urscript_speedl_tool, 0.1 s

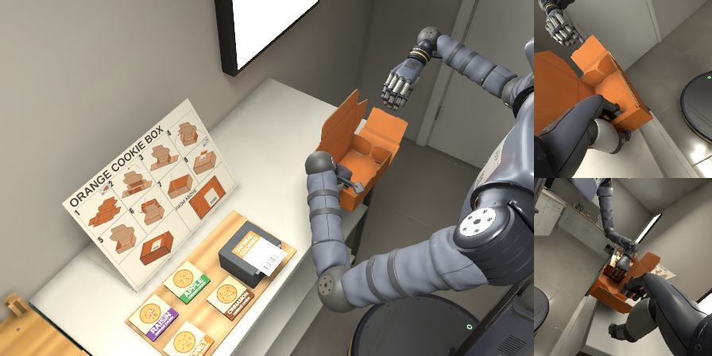R 384 990 1089, -28 87 -40, -54 -49 -69, 60, tips 15 9 124, 21 84 126, 4 84 125, -13 84 121, -27 85 109. L 180 1084 814, -5 100 -7, -60 -9 -79, 4, tips 16 -38 122, 22 -57 123, 4 -58 123, -12 -58 120, -27 -59 109. Base. Camera 1962, -1 78 63, 100 2 0

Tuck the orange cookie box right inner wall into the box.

speedl(in_tool([-0.002, -0.005, 0.016, 0.00, 0.00, 0.00]), a=5) # right
rq_move(104) # right
set_thumb([-0.001, 0.027, 0.000]) # right
set_index([0.000, -0.022, 0.000]) # right
set_middle([0.000, -0.022, 0.000]) # right
set_ring([0.000, -0.022, 0.000]) # right
set_little([0.007, -0.015, 0.000]) # right
speedl(in_tool([0.000, 0.000, 0.000, 0.00, 0.00, 0.00]), a=5) # left
rq_move(254) # left
set_thumb([0.000, 0.000, 0.000]) # left
set_index([0.000, 0.000, 0.000]) # left
set_middle([0.000, 0.000, 0.000]) # left
set_ring([0.000, 0.000, 0.000]) # left
set_little([0.000, 0.000, 0.000]) # left
set_base([0.000, 0.000, 0.00])
